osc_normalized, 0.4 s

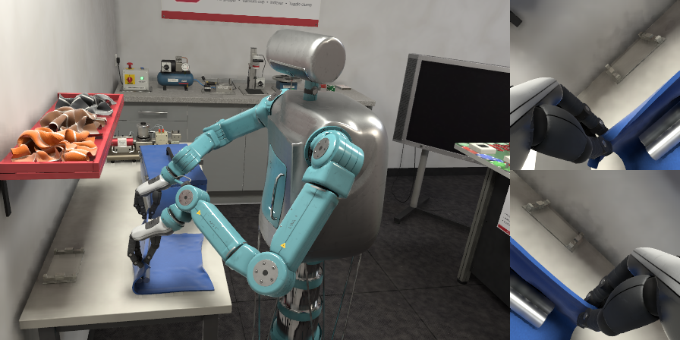R 493 -159 88, 12 0 -99, 99 -1 12, 0, tips 15 37 126, 20 51 126, 3 50 125. L 493 110 94, 12 0 -99, -99 1 -12, 0, tips 15 -39 125, 22 -53 126, 4 -52 126. Base. Camera 441 1133 768, -21 -91 -37, -98 20 6

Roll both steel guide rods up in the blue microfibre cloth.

[-0.129, 0.002, -0.092, -0.010, -0.119, 0.000, 1.00, 0.000, 0.000, 0.000, 0.000, 0.000, 0.000, 0.000, 0.000, 0.000, -0.139, 0.000, -0.101, 0.001, -0.121, 0.001, 1.00, 0.000, 0.000, 0.000, 0.000, 0.000, 0.000, 0.000, 0.000, 0.000, 0.000, 0.000, 0.000]
